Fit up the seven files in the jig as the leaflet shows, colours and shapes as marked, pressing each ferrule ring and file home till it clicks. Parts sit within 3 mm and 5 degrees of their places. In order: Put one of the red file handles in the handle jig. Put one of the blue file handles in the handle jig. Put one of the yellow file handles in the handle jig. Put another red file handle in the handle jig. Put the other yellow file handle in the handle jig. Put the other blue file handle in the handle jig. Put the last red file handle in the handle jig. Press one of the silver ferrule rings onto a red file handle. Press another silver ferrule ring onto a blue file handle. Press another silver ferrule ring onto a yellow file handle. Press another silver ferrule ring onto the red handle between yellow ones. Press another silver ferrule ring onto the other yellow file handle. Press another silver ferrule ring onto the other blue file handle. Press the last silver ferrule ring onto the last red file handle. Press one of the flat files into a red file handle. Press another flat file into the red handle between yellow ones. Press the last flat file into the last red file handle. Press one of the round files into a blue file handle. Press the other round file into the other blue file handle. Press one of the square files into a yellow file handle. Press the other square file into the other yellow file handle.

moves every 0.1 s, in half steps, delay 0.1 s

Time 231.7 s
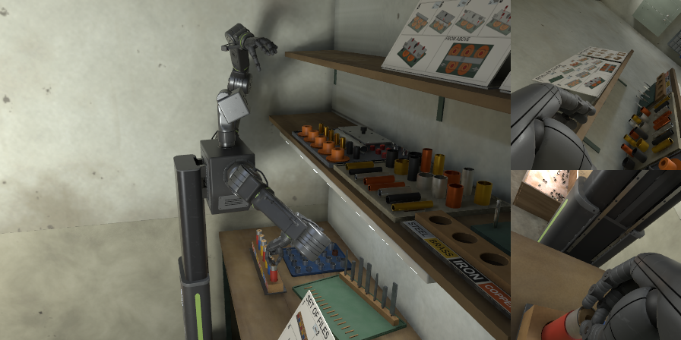C519 R515725621500600500404500527006t512532602i520554605m505547602r492534551l482533547e541663548 L508532631542580457462559571080t513510603i518411604m503410605r489410602l476412586e482561723

R518458502502542506500r500500502l500500501
R530474504502546506500r500500502l500500501
R548488506502546506500m500502500l500500501
R560496510502548506500r500500501l500500501
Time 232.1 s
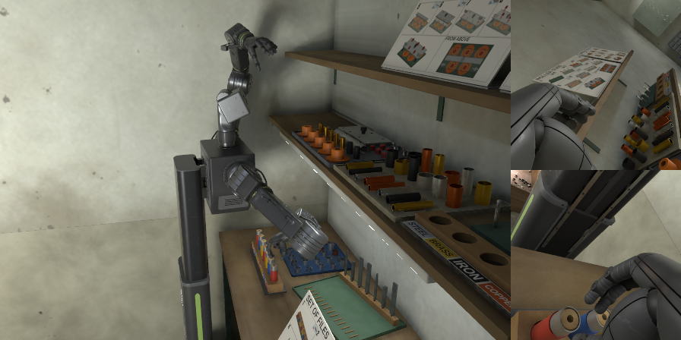C519 R518718622497600502413496549029t513519604i520560605m505560605r492533554l482533548e539659542 L508532631542580457462559571080t513510603i518411604m503410605r489410602l476412586e482561723

R570502512504546506500r500501501l500500501e494482486
R574504514504548506500l500500501
R580504518502546506500l501500501
R582504522502548504500
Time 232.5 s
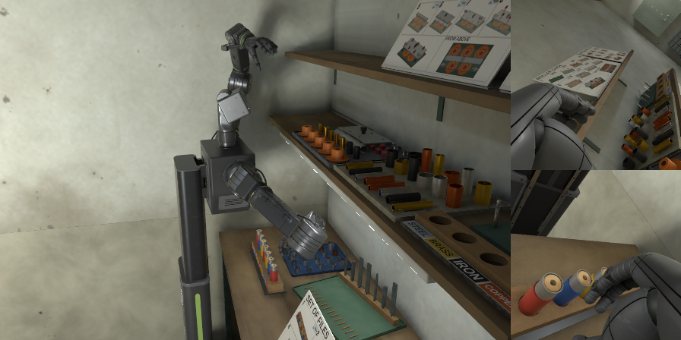C519 R530719624493600504429492570030t513518604i520561605m505561605r492534555l482533549e537656539 L508532631542580457462559571080t513510603i518411604m503410605r489410602l476412586e482561723

R588504524502548504500
R590504526502548504500
R590504528502546504500
R588504528502546502500
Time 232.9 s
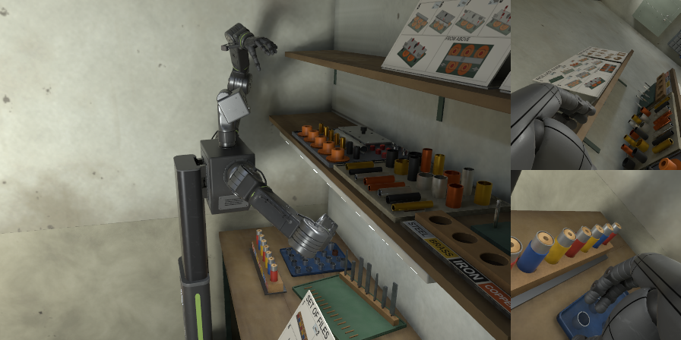C519 R545719627492599507451490587030t513518604i520561605m505561605r492534555l483533550e538656540 L508532631542580457462559571080t513510603i518411604m503410605r489410602l476412586e482561723

R586502528502548502500
R580502526502548502500e514502516
R572498522502544502500
R560498518502538502500
